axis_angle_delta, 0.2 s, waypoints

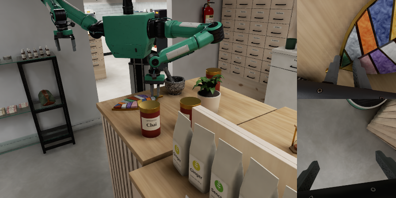R 393 -311 289, 0 0 -100, 0 100 0, 110. L 427 291 34, 0 -2 -100, 9 -100 2, 25. Base. Camera 1642 685 581, -86 -31 -41, -32 95 -5

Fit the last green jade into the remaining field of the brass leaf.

right position: 0.0 0.0 0.0
left position: 0.0 0.0 1.9
base: 0.0 0.0 0.0
